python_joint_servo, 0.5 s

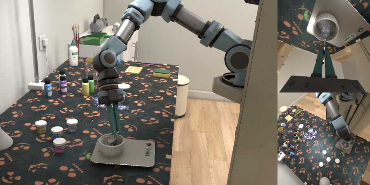R joints 63 60 59 104 -23 41 -80, 683 -212 124, 14 54 -83, -97 24 -1, 7. Torso joints 660. Camera 1222 587 663, -57 -73 -38, -80 60 5
arm.servo_j([1.096, 1.054, 1.024, 1.810, -0.394, 0.721, -1.390])
arm.gripper.move(0.007)
torso.move(0.660)

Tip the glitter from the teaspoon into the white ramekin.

arm.servo_j([1.262, 1.264, 1.161, 1.744, -0.289, 0.839, -1.574])
arm.gripper.move(0.000)
